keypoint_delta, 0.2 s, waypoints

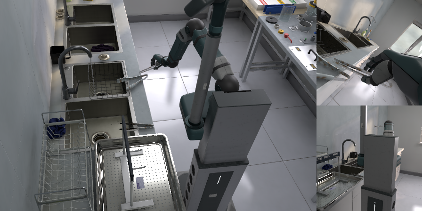R 55 1272 1638, -26 93 25, -35 -33 88, 17, tips 15 29 125, 25 59 126, 6 63 125. Base. Camera 1376, 5 71 70, 100 -7 0

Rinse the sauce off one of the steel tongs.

R500500500495495514505505486t501503499i499497499m500499501 B500500500
